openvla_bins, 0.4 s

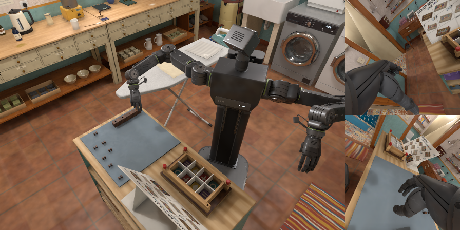R -206 -48 1437, 2 73 68, 21 67 -72, 31, tips 12 18 104, 20 61 105, 5 61 105, -8 34 55, -18 33 50. L 535 186 969, 2 72 70, 38 -65 66, 81, tips 13 10 103, 18 -89 104, 3 -90 105, -11 -90 102, -24 -88 86. Base. Camera 1936, -2 -72 -70

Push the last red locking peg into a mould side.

107 101 169 127 129 129 99 128 128 128 128 128 128 128 128 128 128 128 128 128 128 128 128 128 128 128 128 128 255 128 128 128 128 128 128 128 128 128 128 128 128 128 128 128 128 128 128
